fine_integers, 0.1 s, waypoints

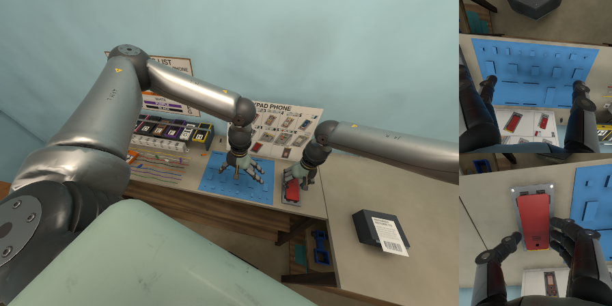R 561 -74 69, 1 0 -100, -23 97 0, 48, tips 0 -33 145, 23 32 147, 0 33 147, -23 33 147. L 453 165 129, 0 0 -100, -25 97 0, 126, tips 0 76 145, 23 -103 129, 0 -74 147, -23 -102 129. Base. Head 27 50. Camera 131 40 686, 57 29 -77, 45 -89 0
56088,-7372,6905,-3705,31116,-36,4803,0,-3300,14527,2303,3235,14678,0,3273,14690,-2303,3270,14697,45270,16513,12935,3981,-31141,-39,12610,0,7594,14537,2303,-10255,12911,0,-7372,14668,-2303,-10230,12912,0,0,0,4657,8731

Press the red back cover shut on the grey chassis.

56109,-7227,7635,-3848,31096,-38,5983,0,-4049,14536,2303,3862,14690,0,3896,14704,-2303,3872,14710,45124,16593,12859,3897,-31205,-69,12610,0,7498,14541,2303,-10234,12929,0,-7363,14678,-2303,-10237,12903,22,37,-1,4647,8720
